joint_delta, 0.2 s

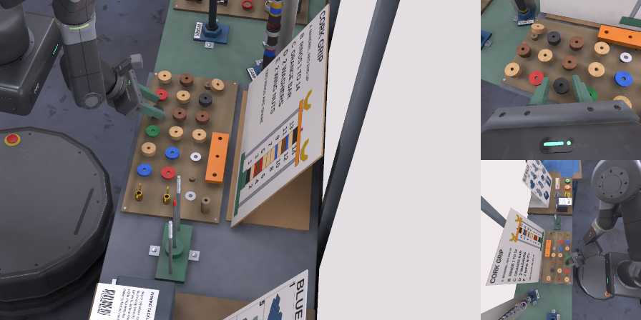R joints 30 59 118 119 43 4, 436 -29 39, 63 33 -71, 46 -89 0, 42. Torso joints 485. Base. Camera 753 -1185 1402, -6 61 -79, 98 18 7

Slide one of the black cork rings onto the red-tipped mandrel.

R505524494511512473500 B500500500
